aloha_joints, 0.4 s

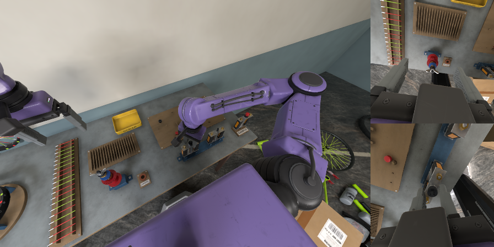R joints 105 62 77 141 -54 -101 165, 325 -167 128, 0 1 -100, -82 -57 0, 30. L joints 161 35 36 107 -11 -96 69, 443 201 312, 0 0 -100, 0 -100 0, 94. Torso joints 743. Base. Head -27 55. Camera 115 -33 620, 52 -26 -82, -45 -89 0
[2.809, 0.614, 0.629, 1.865, -0.189, -1.678, 1.198, 1.00, 1.838, 1.083, 1.336, 2.463, -0.940, -1.771, 2.877, 0.32, 0.743, 0.000, 0.000, 0.000, -0.470, 0.953]

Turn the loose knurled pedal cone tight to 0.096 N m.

[2.809, 0.614, 0.629, 1.866, -0.190, -1.677, 1.198, 1.00, 1.827, 1.083, 1.346, 2.462, -0.940, -1.777, 2.787, 0.27, 0.743, 0.000, 0.000, 0.000, -0.470, 0.953]
